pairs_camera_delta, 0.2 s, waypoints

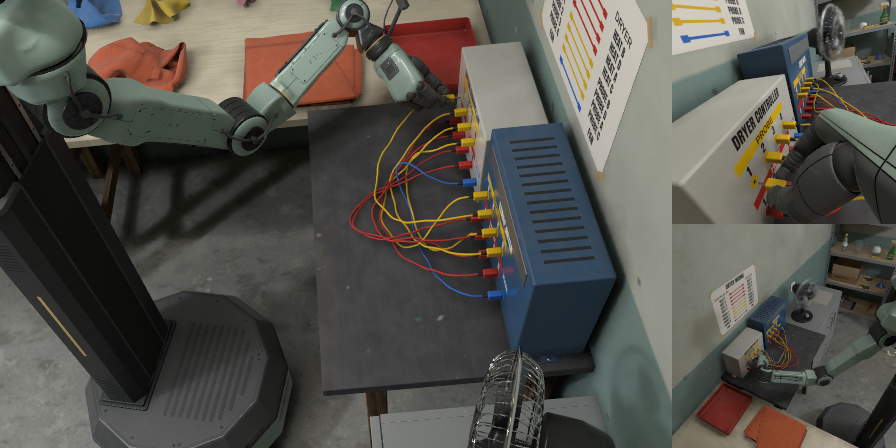R 236 -281 1562, 79 33 52, 7 80 -60, 2, tips 22 41 148, 21 70 150, 8 54 75, -14 52 67. Base. Camera 1222, -7 -59 -80

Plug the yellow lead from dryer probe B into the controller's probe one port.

position x=+1 y=+0 z=+0 rotation rx=+0.1 ry=-0.3 rz=+0.2 grip=-2 thumb thumb_x=+1 thumb_y=+6 thumb_z=-1 index index_x=+1 index_y=-6 index_z=-2 middle middle_x=+0 middle_y=+0 middle_z=+1 ring ring_x=+0 ring_y=-1 ring_z=+0
